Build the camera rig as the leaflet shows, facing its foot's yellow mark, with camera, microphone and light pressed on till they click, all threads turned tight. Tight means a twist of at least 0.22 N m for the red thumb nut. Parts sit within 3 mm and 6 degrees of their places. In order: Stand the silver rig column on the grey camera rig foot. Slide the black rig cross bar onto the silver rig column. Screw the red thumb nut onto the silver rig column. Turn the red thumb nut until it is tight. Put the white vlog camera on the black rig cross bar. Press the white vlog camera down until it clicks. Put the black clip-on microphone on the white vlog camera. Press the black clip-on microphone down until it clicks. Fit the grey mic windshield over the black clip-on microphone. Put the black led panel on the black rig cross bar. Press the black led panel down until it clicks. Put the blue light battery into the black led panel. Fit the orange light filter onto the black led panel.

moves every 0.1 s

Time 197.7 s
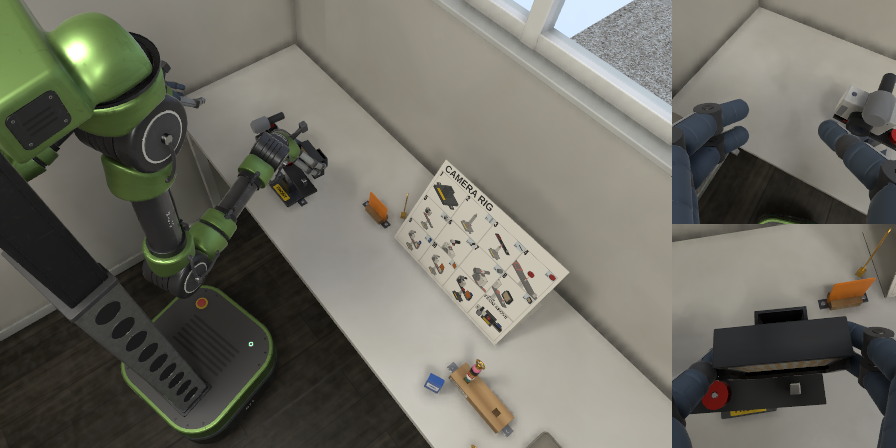C558 R480775472555577532553498415082t500450645i512549647m488549647e418730365 L399747504539564566586500449053t500536646i512465646m488465647e309719410

R494515489
R496509493
R498504497
hold
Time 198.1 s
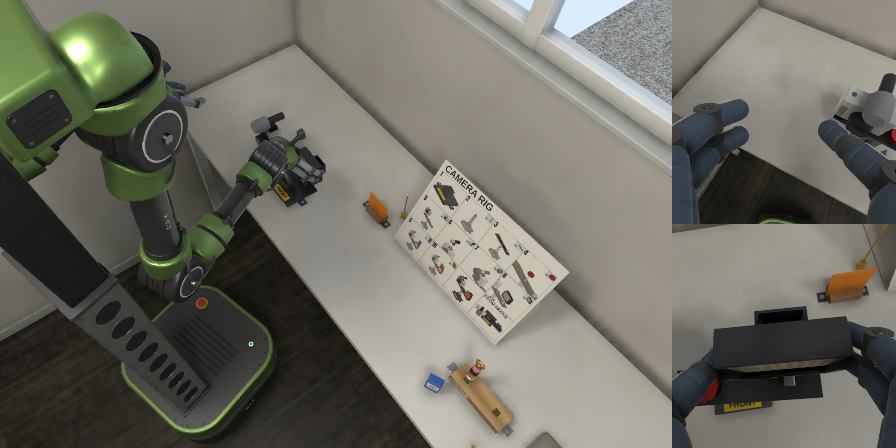C558 R479778470554577532553498415082t500450645i512549647m488549647e416730363 L399747505539564566586500449053t500536646i512465646m488465647e309719410

R499500499
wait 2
R492500494
R485502489500501499500
R484505488
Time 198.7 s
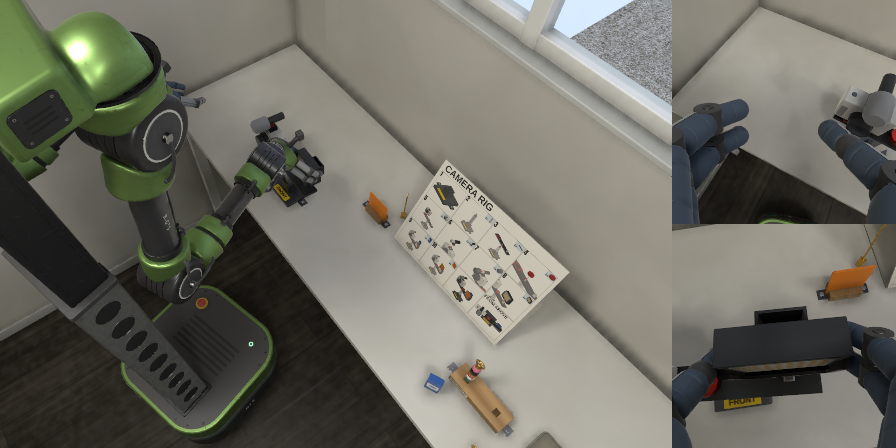C558 R478778469554578532553498415082t500450645i512549647m488549647e415729361 L399747505539564566586500449053t500536646i512465646m488465647e309719410

R488507490
R493507494
R497507497
R499506500
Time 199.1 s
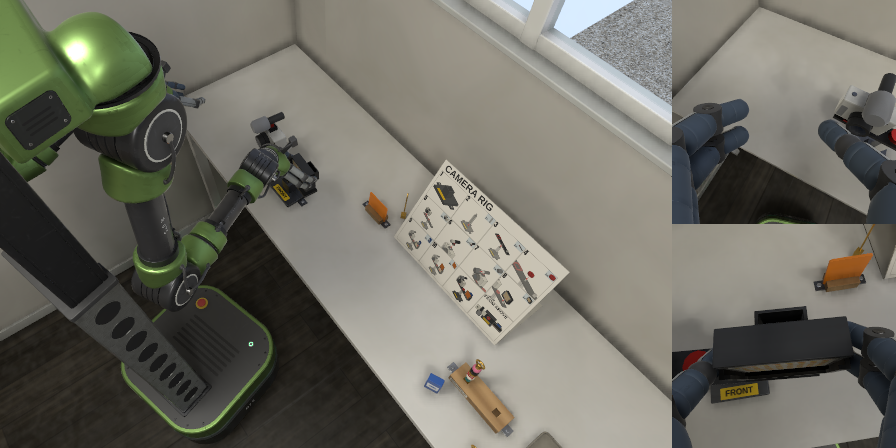C558 R474781467555577532552497415082t500450645i512549647m488549647e414729358 L399747504539564566586500449053t500536646i512465646m488465647e309719410

R500506500
R500507500
R500508499
R499509499
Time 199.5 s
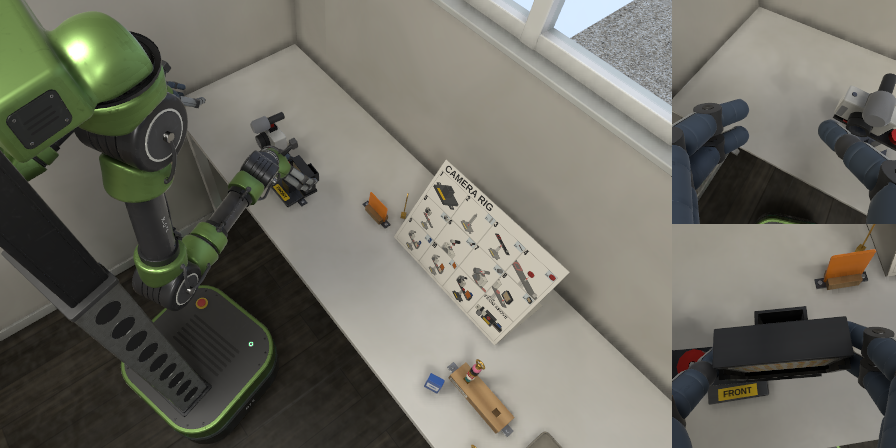C558 R475783467555577532552497415082t500450645i512549647m488549647e414729358 L399747505539564566586500449053t500536646i512465646m488465647e309719410

R499510499
R499509499
R500508500
hold
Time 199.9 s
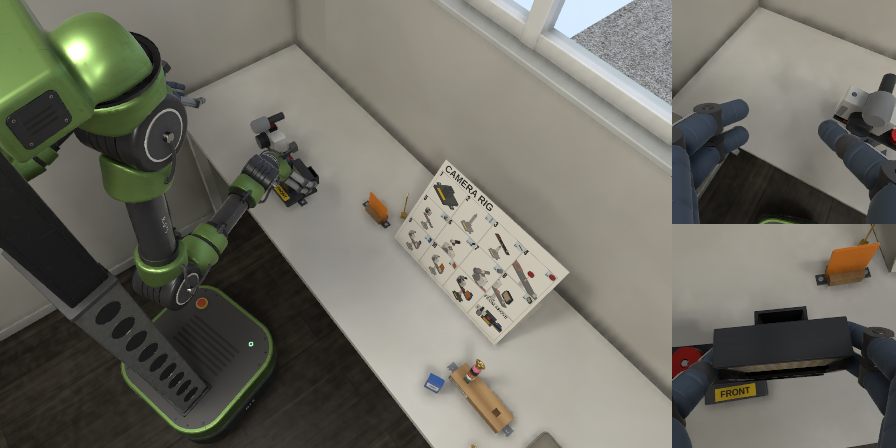C558 R474786467555577532552497415082t500450645i512549647m488549647e415729358 L399747505539564566586500449053t500536646i512465646m488465647e309719410

hold
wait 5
R500500500
hold
hold
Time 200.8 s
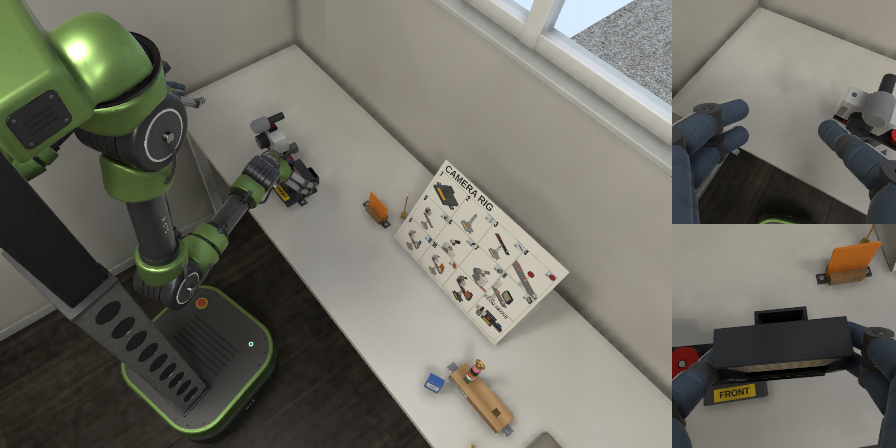C558 R475787467555577532552497415082t500450645i512549647m488549647e415729359 L399747505539564566586500449053t500536646i512465646m488465647e309719410

hold
Rt500517500i500485500m500486500
Rt500506500i500495500m500495500
Rt500499500i500501500m500501500
Rt500498500i500502500m500502500
Rt500497500i500503500m500503500
Rt500496500i500504500m500504500
Rt500491500i500509500m500509500
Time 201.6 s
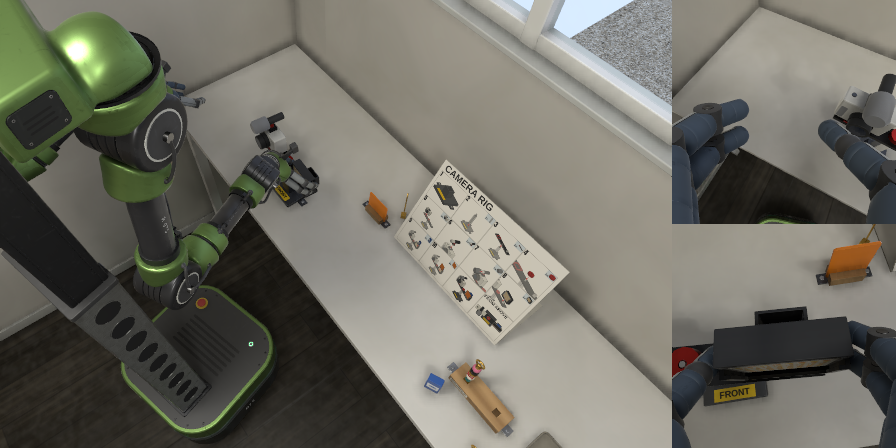C558 R475787467555577532552497415090t500446645i512552647m488552647e415729359 L399747505539564566586500449053t500536646i512465646m488465647e309719410

Rt500493500
Rm500505500
hold
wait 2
R500491499
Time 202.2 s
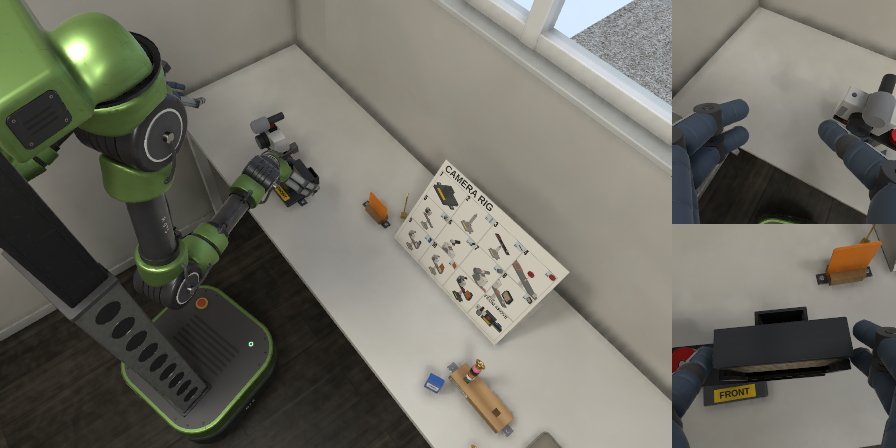C558 R475787467555577532552497415104t500439645i512560647m488560647e415729359 L399747505539564566586500449053t500536646i512465646m488465647e309719410

R500481498499501499500
R501470495497504498500
R503466491494506496500
R507471482492508495500
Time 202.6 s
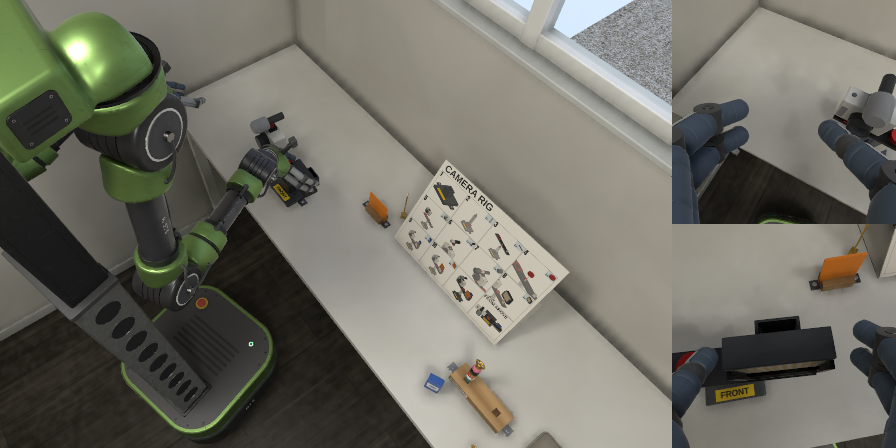C558 R475780466558577528550494413104t500439645i512560647m488560647e415729357 L399747505539564566586500449053t500536646i512465646m488465647e309719410

R512481474492508494500
R516491469494507496500
R517498470496504497500
R513502479
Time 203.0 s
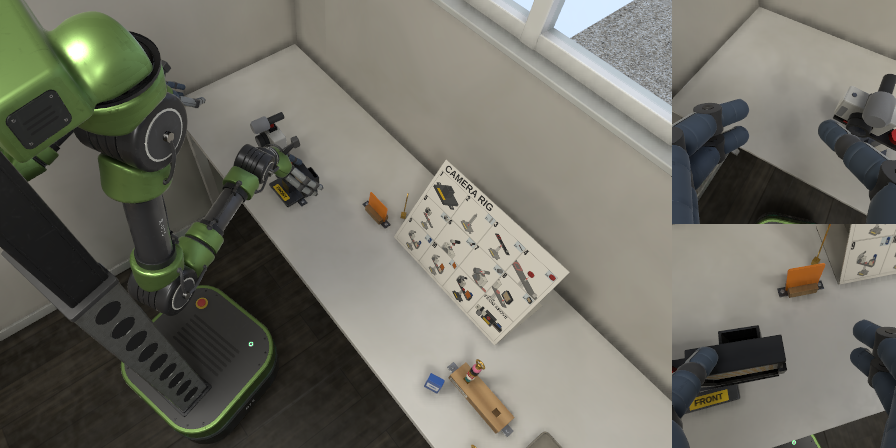C558 R479775457563576518543486411104t500439645i512560647m488560647e413728355 L399747505539564566586500449053t500536646i512465646m488465647e309719410

R507505488499501499500
R505509492
R506513492498500499500
R505514493498500499500
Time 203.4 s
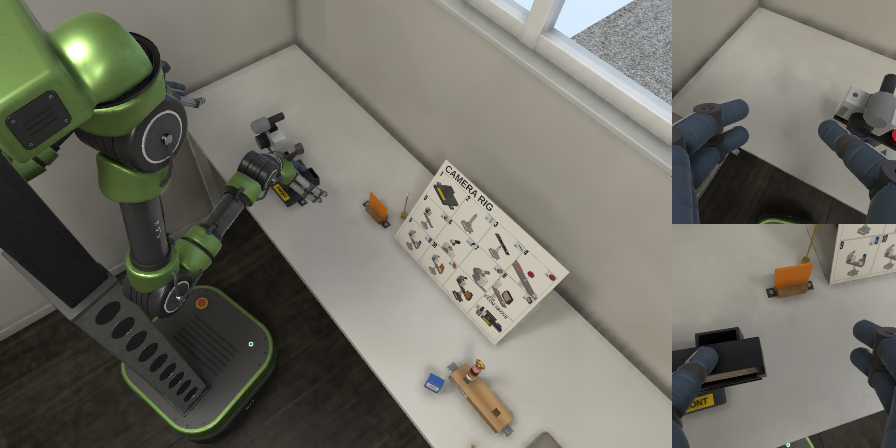C558 R482777453564575517542484411104t500439645i512560647m488560647e411727354 L399746505539564566586500449053t500536646i512465646m488465647e309719410

R503515495497500499500t500499501
R501516497496500499500
R500518498494500499500
R500520498493500499500
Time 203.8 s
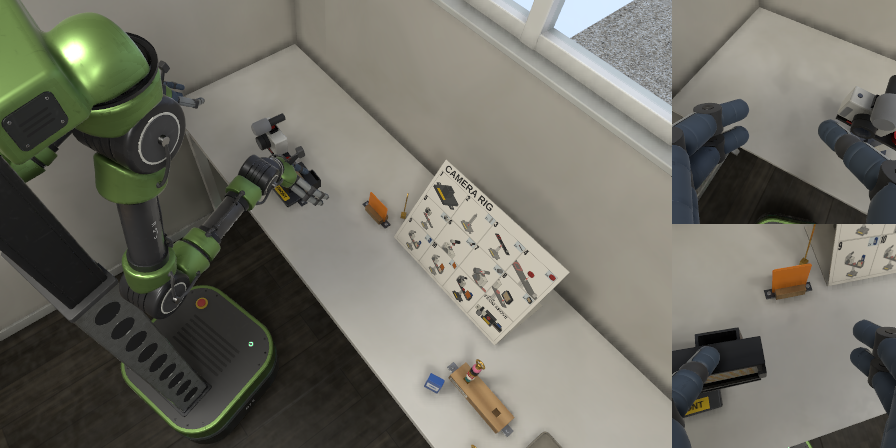C558 R483778452565574518542485410102t500441646i512560647m488560647e410727354 L399746504539564566586500449053t500536646i512465646m488465647e309719410

R501521499492500499500t500497500
R501521499
R501521498t500494499
Rt500493499
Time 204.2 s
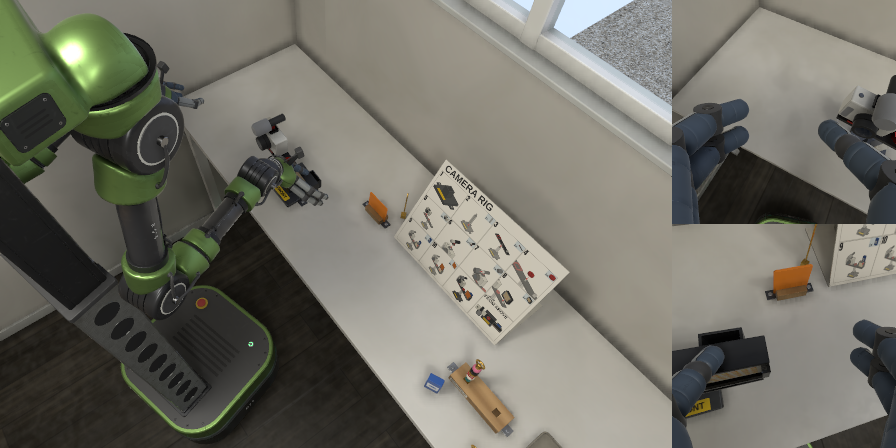C558 R482779453565573518542485410099t500444646i512560647m488560647e410727354 L399746504539564566586500449053t500536646i512465646m488465647e309719410

Rt500491499
Rt500490499
Rt500489499
R501516498491500500500
R501508498493500501500t500488499
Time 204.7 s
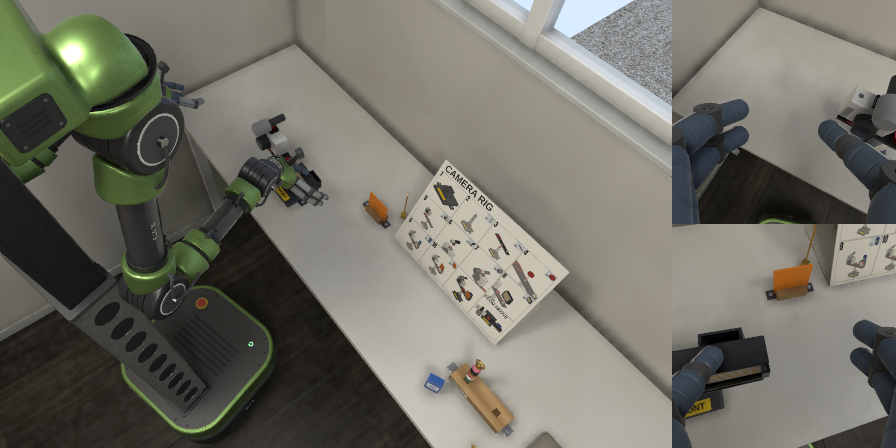C558 R482779453565573519542486410100t500443646i512560647m488560647e410727354 L399746504539564566586500449053t500536646i512465646m488465647e309719410

R500501500495500502500t500488499
R497493505496500501500t500488498
R495489508497500500500
R495487507
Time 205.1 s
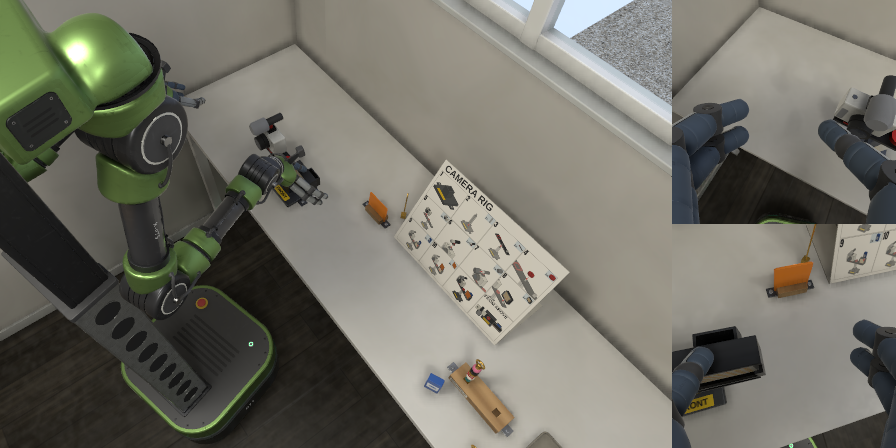C558 R482777453563575518542486410110t500433645i512560647m488560647e410727353 L399746504539564566586500449053t500536646i512465646m488465647e309719410

R494484503t500499500
R490479499t500506501
R486474496t500508501
R484471495
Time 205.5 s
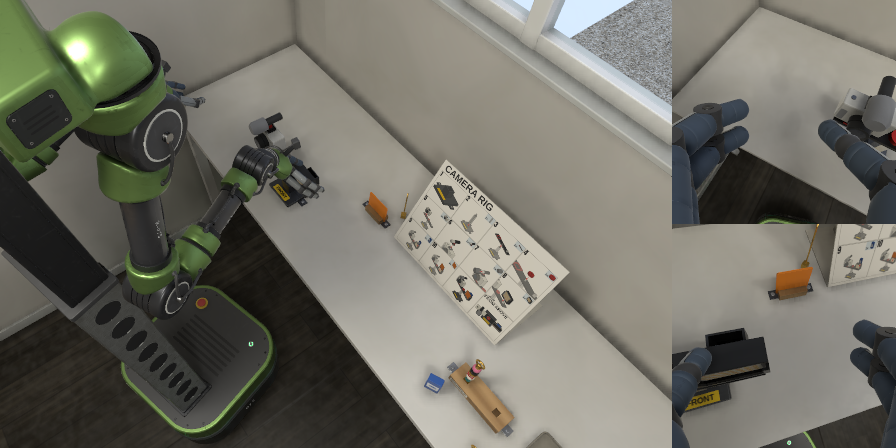C558 R479771454564575517541485410108t500435645i512560647m488560647e411727352 L399746505539564566586500449053t500536646i512465646m488465647e309719410

R486475495
hold
R496493499
hold
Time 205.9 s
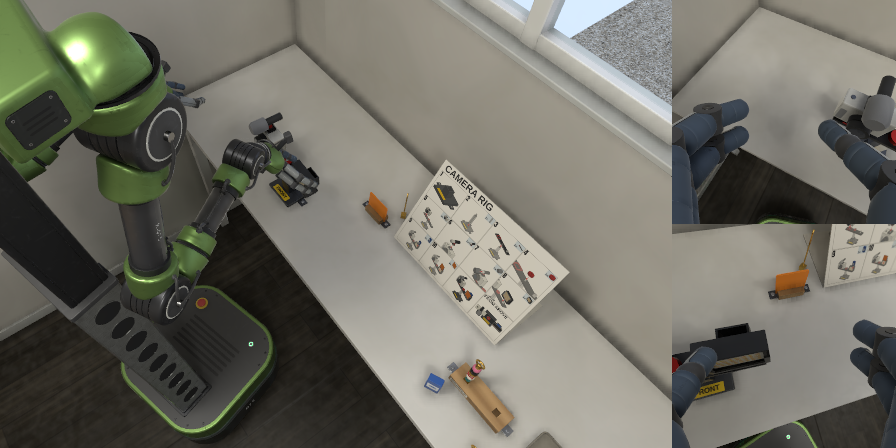C558 R476765453564575517541485410105t500438645i512560647m488560647e411726350 L399746505539564566586500449053t500536646i512465646m488465647e309719410

hold
hold
B500499500
B498492500
B495478500
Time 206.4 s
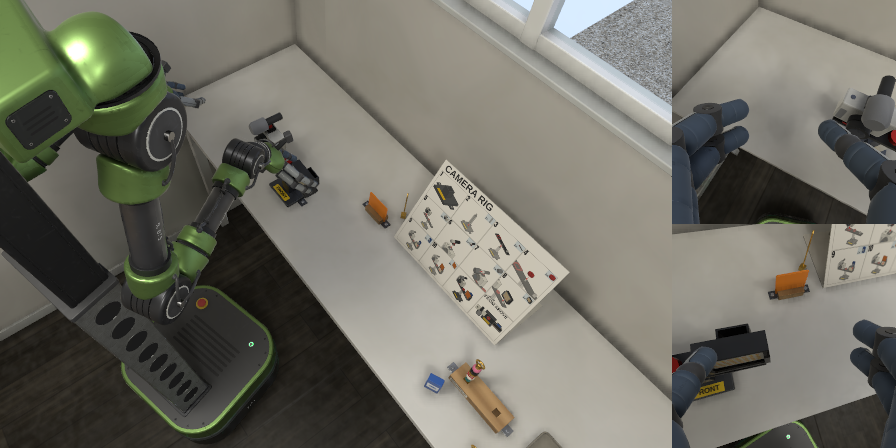C558 R476765452564575516541484410105t500438645i512560647m488560647e412726349 L400747504539564566586500449053t500536646i512465646m488465647e310719409

B492462501
B490451501
B488445501
B488444501
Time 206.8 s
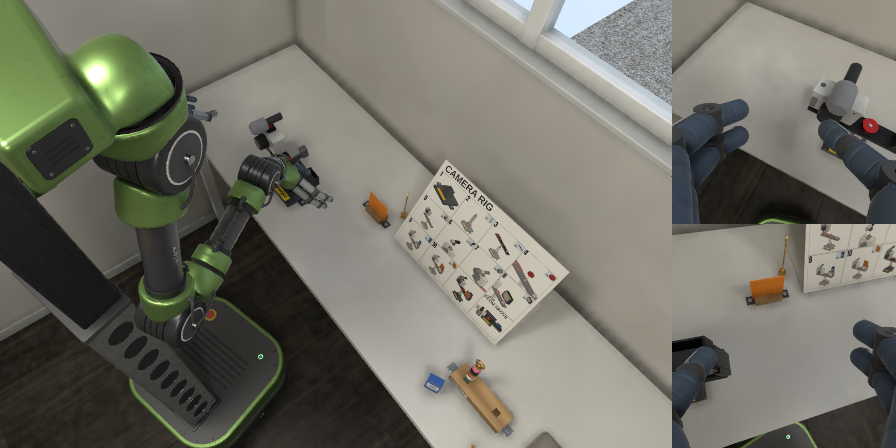C558 R488765438564575517542484410105t500438645i512560647m488560647e423726335 L411747490539564566586500449053t500536646i512465646m488465647e320719395

B489450501
B492461501
B495477500
hold
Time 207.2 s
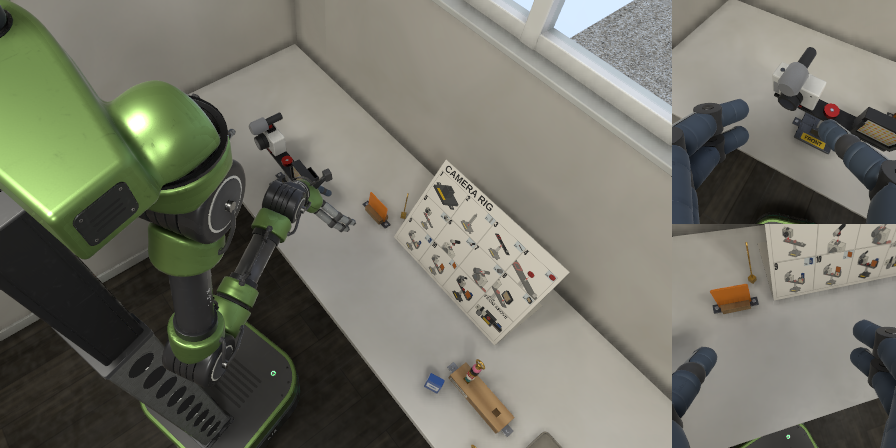C558 R500765424564575517542485410105t500438645i512560647m488560647e435726322 L423746475538564566586501449053t500536646i512465646m488465647e333719381

hold
hold
hold
hold
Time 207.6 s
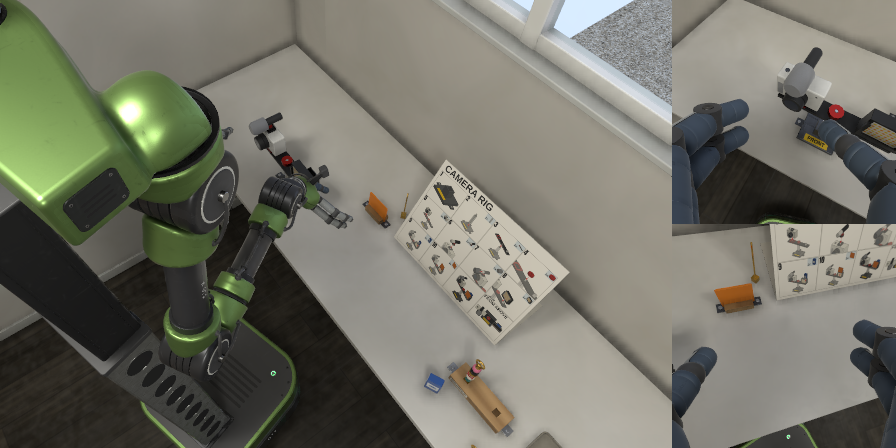C558 R498764426564575517542484411105t500438645i512560647m488560647e435726322 L421747478539564566586500449053t500536646i512465646m488465647e332719381

hold
hold
hold
hold
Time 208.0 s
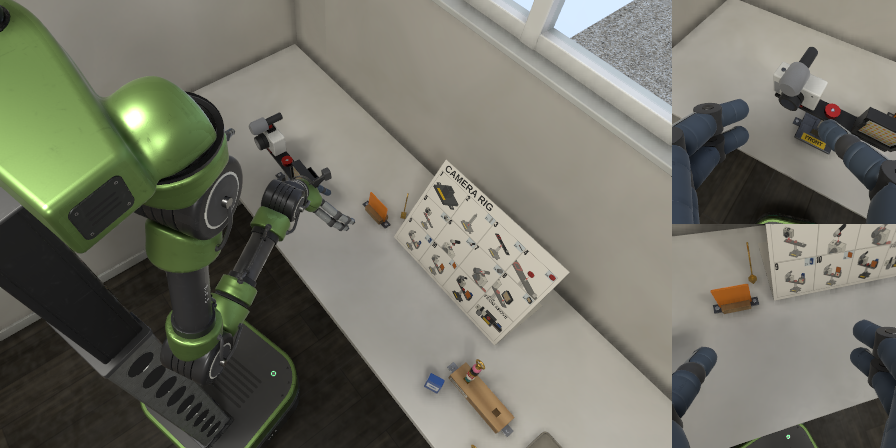C558 R499765425564575517542485410105t500438645i512560647m488560647e435726322 L422746476539564566586500449053t500536646i512465646m488465647e332719381

hold
R507501500497499496500t500508500i500494500m500494500
R516502498493497493500t500513500i500488500m500488500
R527504495489495488500t500513500i500488500m500488500
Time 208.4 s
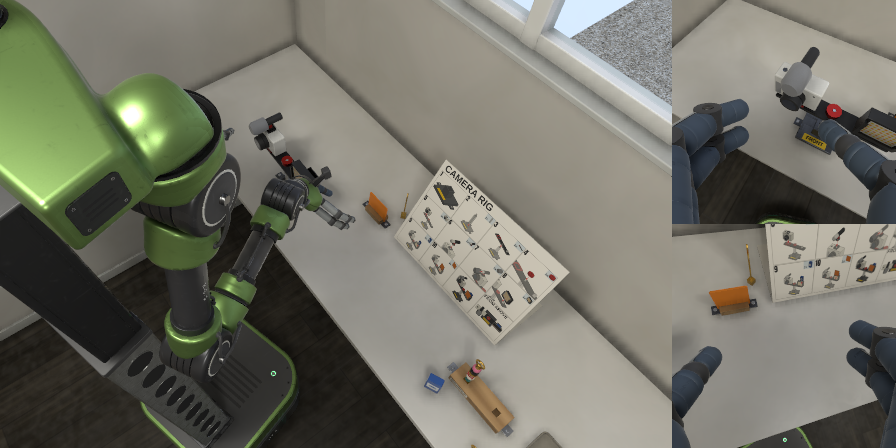C558 R500765425566573516542481411093t500445645i512555647m488554647e435727323 L422747477539564566586500449053t500536646i512465646m488465647e332719381

R533505493486493486500t500513500i500488500m500488500
R535506490483492484500t500513500i500488500m500488500
R535505488482491484500t500513500i500488500m500488500
R533505485481491485500t500512500i500488500m500488500
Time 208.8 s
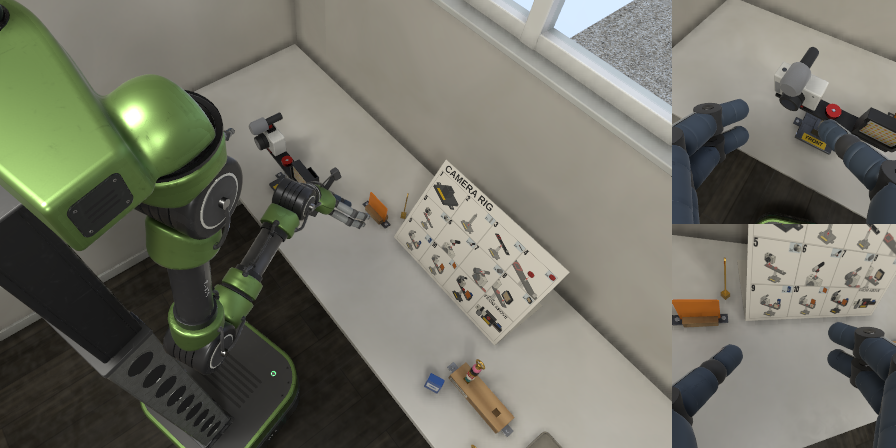C558 R511766422576564510544459420062t500461645i512540647m488540647e435728327 L422747477539564566586500449053t500536646i512465646m488465647e332719381

R532504483480491486500t500504500i500497500m500497500
R531504481480490487500t500515497i500488498m500488498
R530504480479490488500t500501500i500498500m500498500
R529505478479489490500t500514497i500488498m500488498
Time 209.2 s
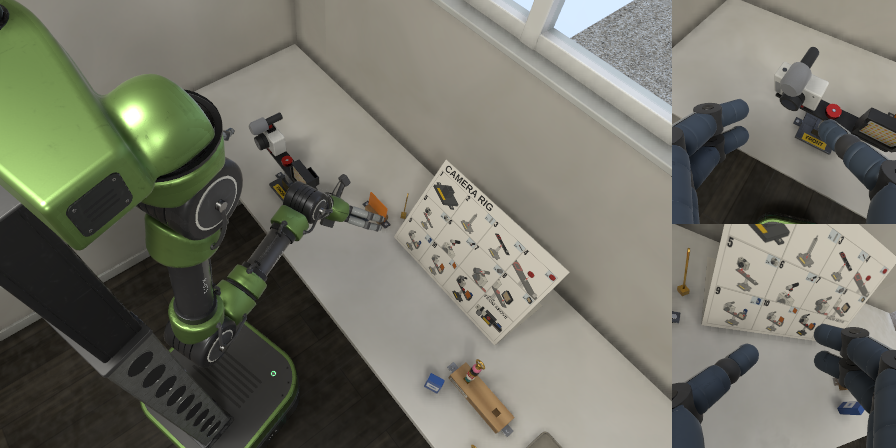C558 R522768416584554506545437437040t500473644i512530646m488530646e435729331 L422747477539564566586500449053t500536646i512465646m488465647e332719381

R529504478478489491500t500496502i500500501m500500501
R528504477478488492500t500496501
R527504476478488493500
R526505474478488495500m500502500
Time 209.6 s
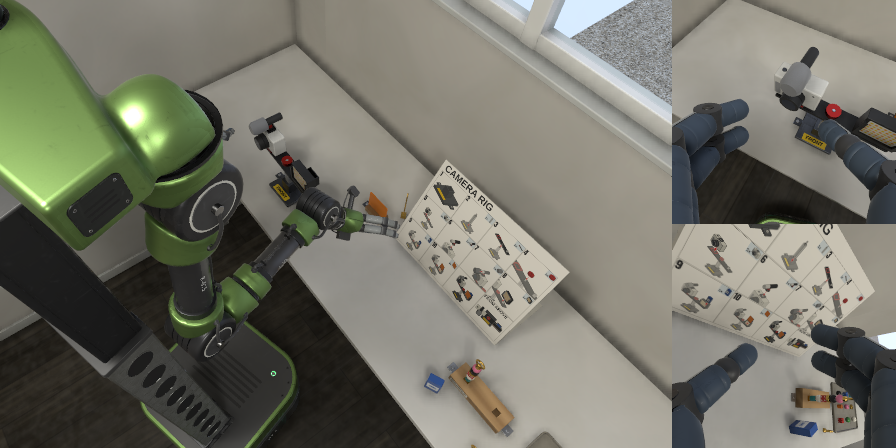C558 R531769409588547505545420460043t500470645i512529647m488529647e434729334 L422747477539564566586500449053t500536646i512465646m488465647e332719381

R526505473478488497500
R525505472478488498500
R525504472477487499500
R524504471477487501500
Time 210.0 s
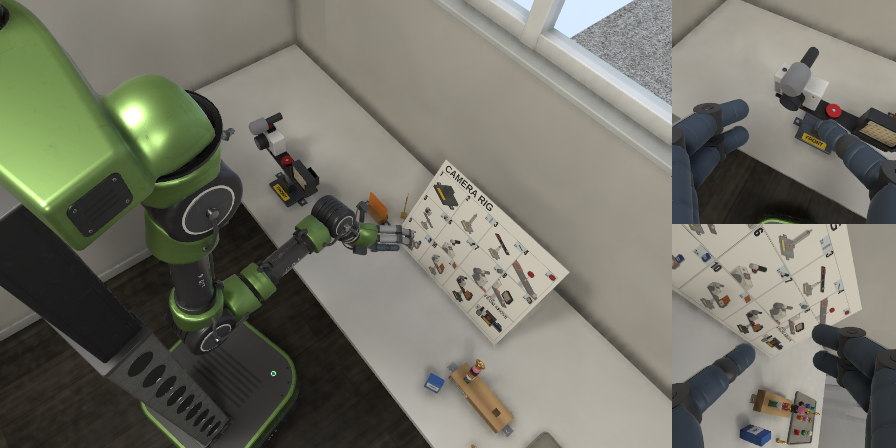C558 R540771400589545506546412488044t500469645i512530647m488530647e434730337 L422747477539564566586500449053t500536646i512465646m488465647e332719381

R524505471478487502500
R523505470478487504500
R523505469479487505500
R522505468479487507500
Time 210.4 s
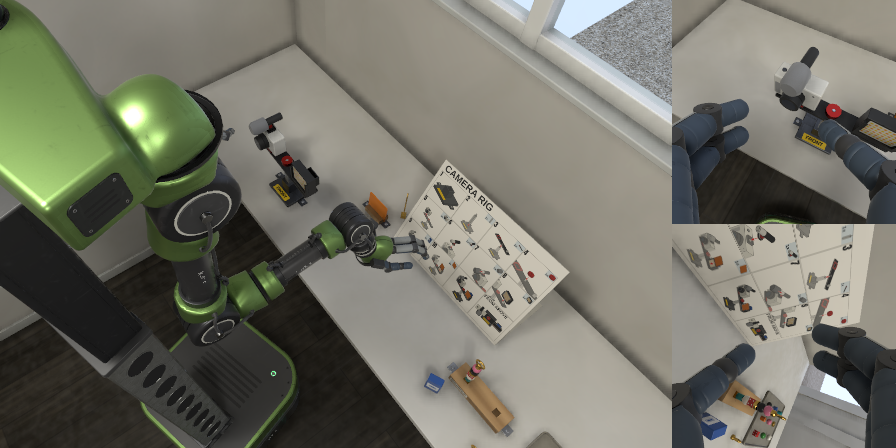C558 R547772391586550508549414516044t500469645i512530647m488530647e436730342 L422747477539564566586500449053t500536646i512465646m488465647e332719381

R521505467480487508500
R520505467480487510500
R520506467481487511500
R519506467482487513500
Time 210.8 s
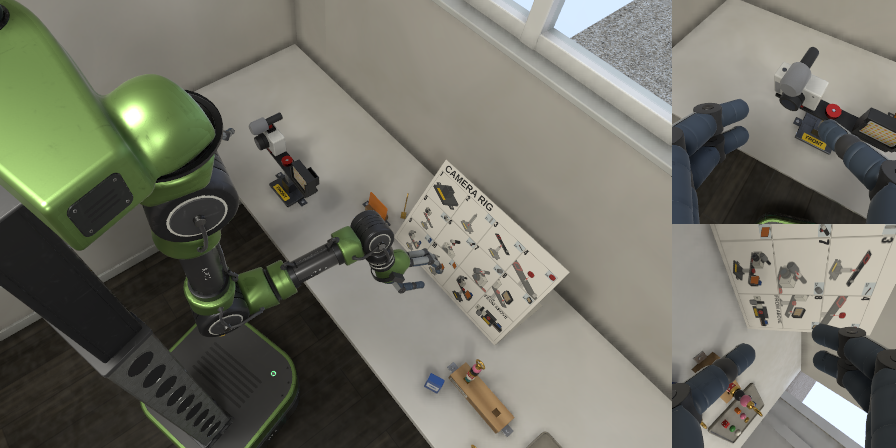C558 R554775380579560508552426542044t500469645i512530647m488530647e441731346 L422747477539564566586500449053t500536646i512465646m488465647e332719381

R518507466483487514500
R517507465483487516500
R516508465484488517500
R515508465486488518500
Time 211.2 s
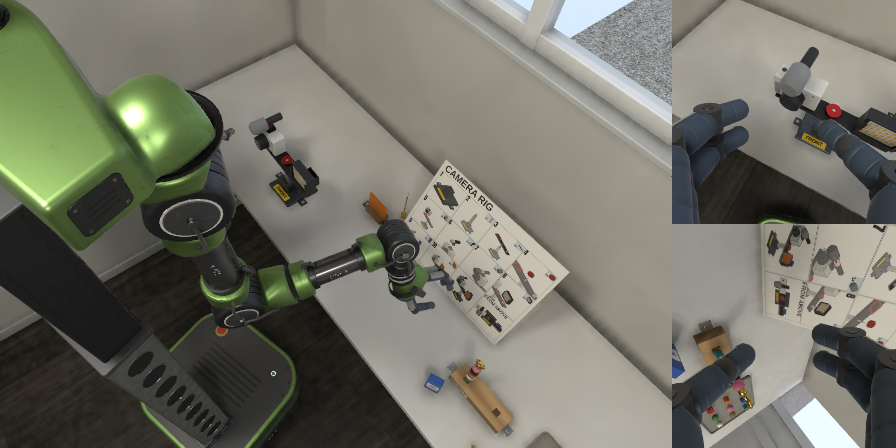C558 R559777369567574507555445562044t500469645i512530647m488530647e450731350 L422747477539564566586500449053t500536646i512465646m488465647e332719381

R514509464487489519500
R512509464488489520500
R511510463489489521500
R509512463491489522500
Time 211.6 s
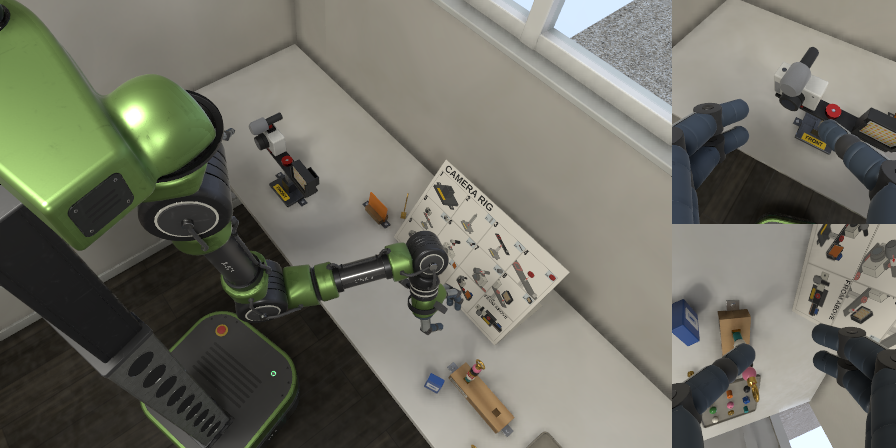C558 R563781358548587503556466575044t500469645i512530647m488530647e462730352 L422747477539564566586500449053t500536646i512465646m488465647e332719381

R508513462493490522500
R505515462494490523500
R502516461495491523500
R498518463497492523500
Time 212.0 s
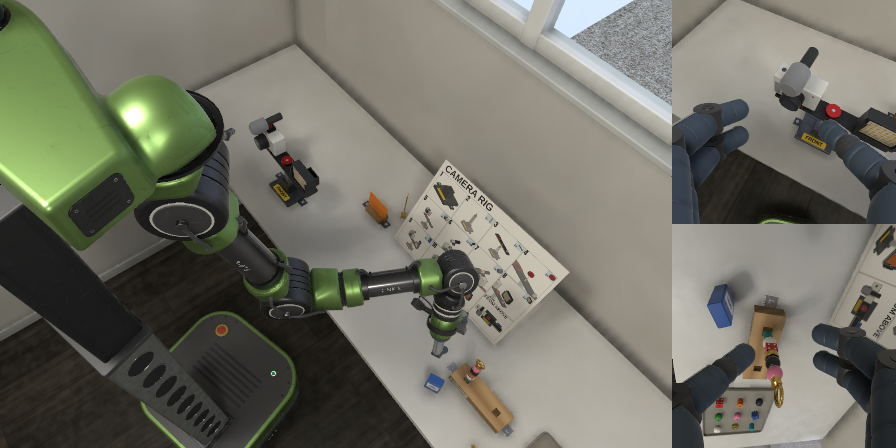C558 R565786346525597501553486584044t500469645i512530647m488530647e475727352 L422747477539564566586500449053t500536646i512465646m488465647e332719381

R495518465498493521500
R493517471499495517500
R493514477499496513500
R494508486
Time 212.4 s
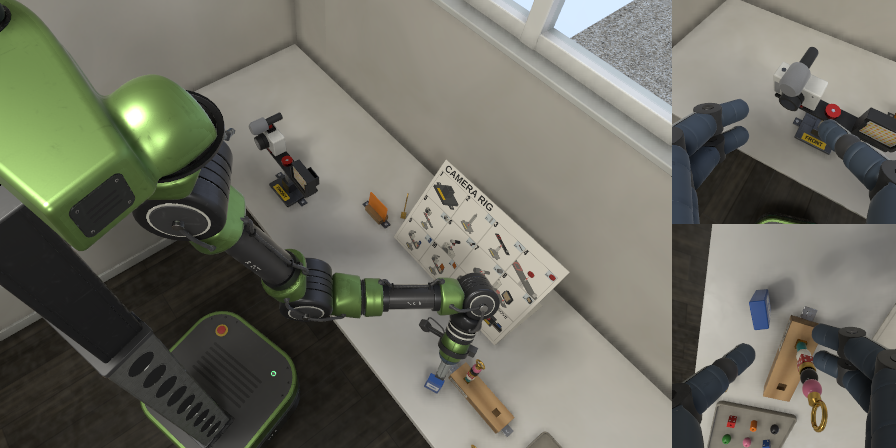C558 R563792336503600501549498587044t500469645i512530647m488530647e484724350 L422747477539564566586500449053t500536646i512465646m488465647e332719381

R496503493500499504500
hold
hold
hold
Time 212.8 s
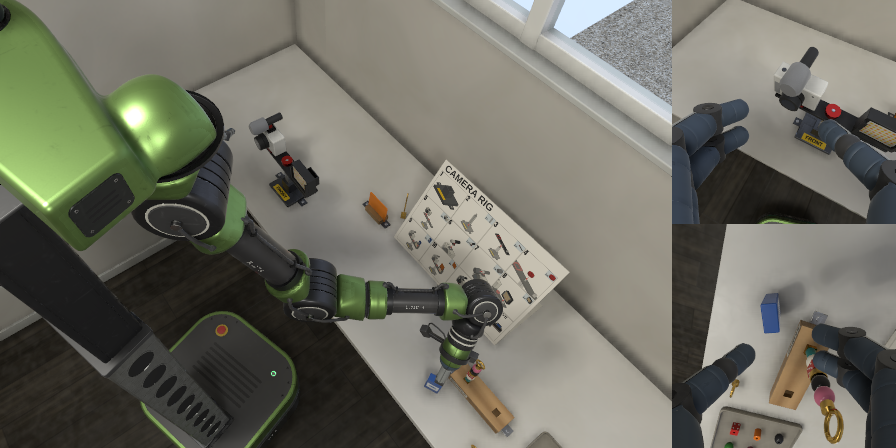C558 R562793334500600501548500588044t500469645i512530647m488530647e486723349 L422747477539564566586500449053t500536646i512465646m488465647e332719381

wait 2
R497506497499501500500
R495514494499502500500
R493524492
R494530492500503499500
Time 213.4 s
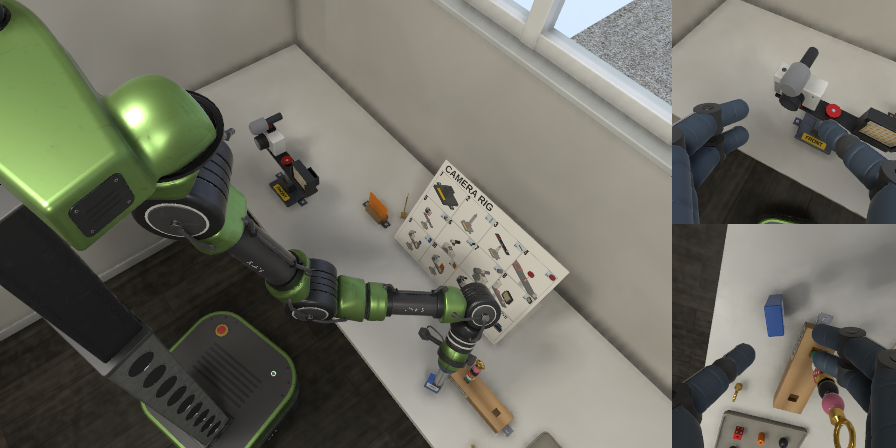C558 R561797333500600500550500587044t500469645i512530647m488530647e486723349 L422747477539564566586500449053t500536646i512465646m488465647e332719381

R495534494
R496534496
R497531498
R497526499t500504500i500495500m500496500
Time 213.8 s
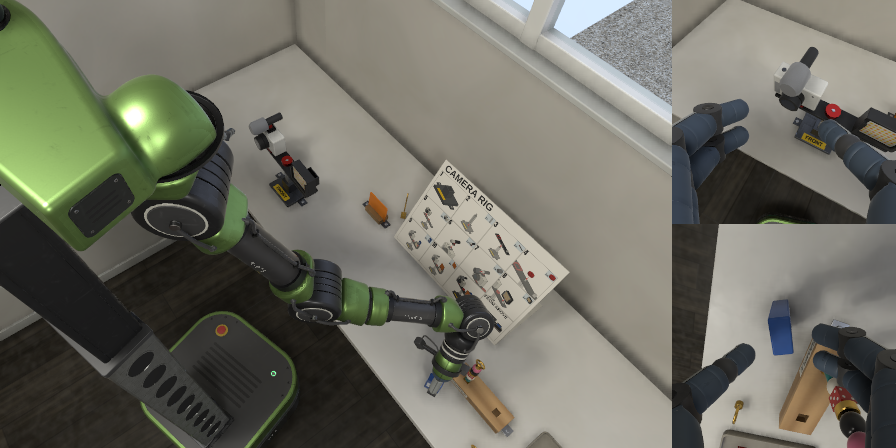C558 R560808331500600500551500586044t500469645i512530647m488530647e489722348 L422747477539564566586500449053t500536646i512465646m488465647e332719381

R498520500m500495500
R498514500500500500500t500504500i500495500m500495500
R498508500m500498500
Rt500510497i500492498m500493498
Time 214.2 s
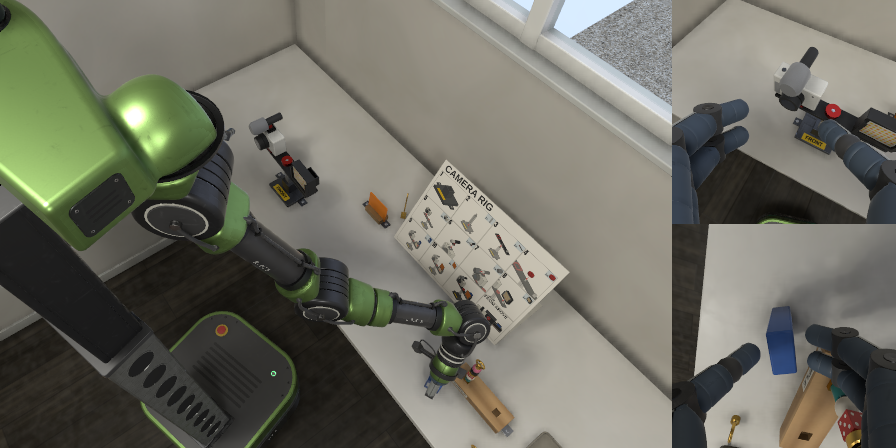C558 R560814331500600500551500586035t500473645i512524647m488525646e492720348 L422747477539564566586500449053t500536646i512465646m488465647e332719381

Rt500502500i500497500m500498500
Rt500508498i500493498m500493498
Rt500503502i500495501m500495501
Rt500509501i500497501m500491501
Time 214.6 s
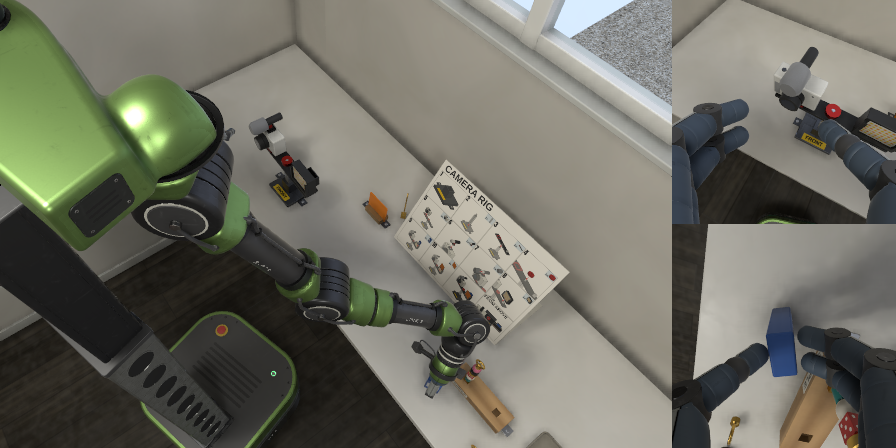C558 R560814331500600500551500586021t500480644i512518646m488519645e492720348 L422747477539564566586500449053t500536646i512465646m488465647e332719381

Rt500502501i500497501m500496501
Rt500499500i500495500m500499500
R499500500t500507497i500494498m500495498
Rt500518492i500488495m500488495
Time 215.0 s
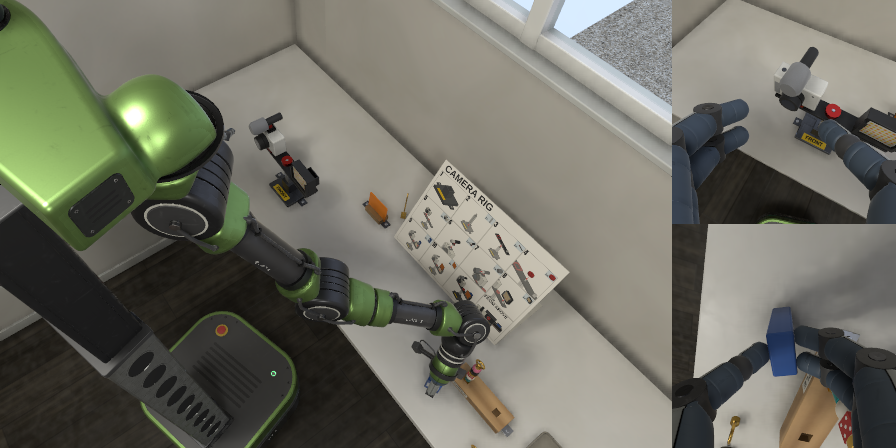C558 R560814331500600500551500586017t500481645i512515647m488516646e492720348 L422747477539564566586500449053t500536646i512465646m488465647e332719381

Rt500526487i500482492m500481492
Ri500481492m500480492
Rt500523489
Ri500481491
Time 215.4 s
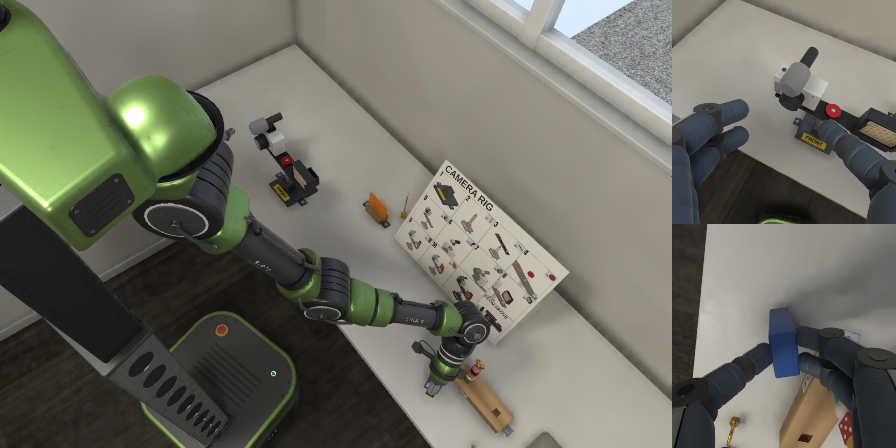C558 R560814331500600500551500586014t500485644i512515646m488516646e492720348 L422747477539564566586500449053t500536646i512465646m488465647e332719381

Rm500480491
hold
hold
R499491500
R499481502500499500500
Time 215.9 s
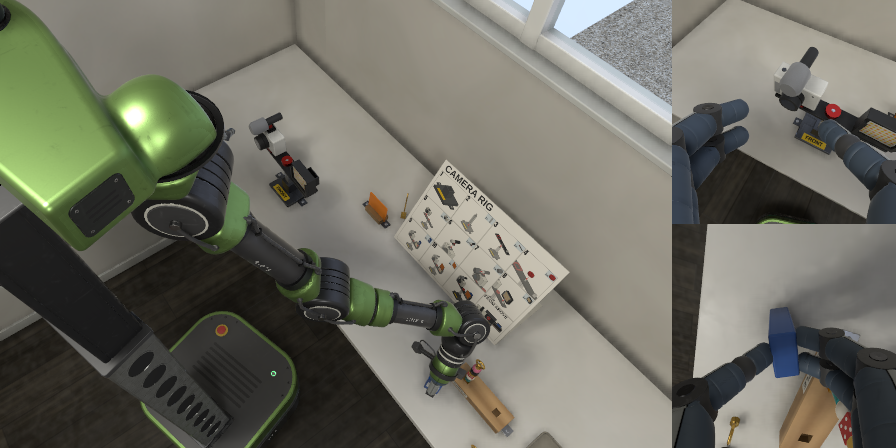C558 R560814331500600500551500586014t500485644i512515646m488516646e492720348 L422747477539564566586500449053t500536646i512465646m488465647e332719381

R501466512500495500500
R501454525500490500500
R501449539500484500500
R499449550500480500500
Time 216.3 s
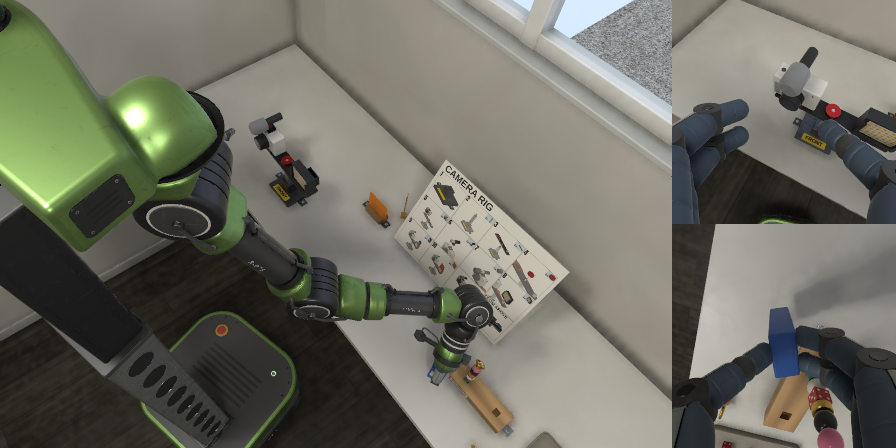C558 R561802337500600500544500590014t500485644i512515646m488516646e485723350 L422746476539564566586500449053t500536646i512465646m488465647e332719381

R496453556500477500500
R493456559500475501500
R489460559500474501500
R487463559500474501500
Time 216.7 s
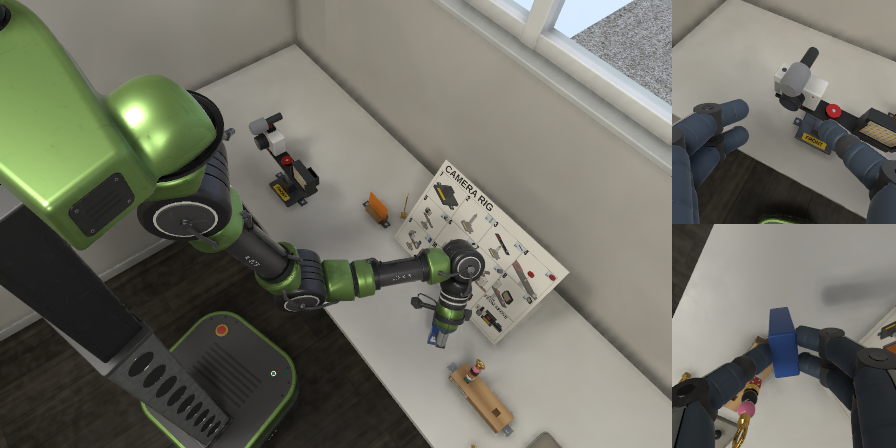C558 R560788355500600499518501598014t500485644i512515646m488516646e479725356 L422747477539564566586500449053t500536646i512465646m488465647e332719381

R484466558500474501500
R483468558500474500500
R481470557501474500500
R479473557501474500500
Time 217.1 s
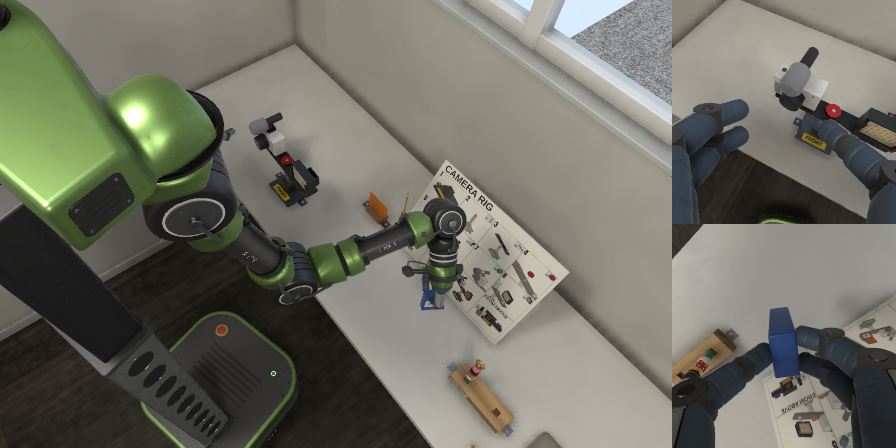C558 R555777374500600499489501599014t500485644i512515646m488516646e474727360 L422747477539564566586500449053t500536646i512465646m488465647e332719381

R478474556501474501500
R477476555500474501500
R476477554500474501500
R474479553500474500500
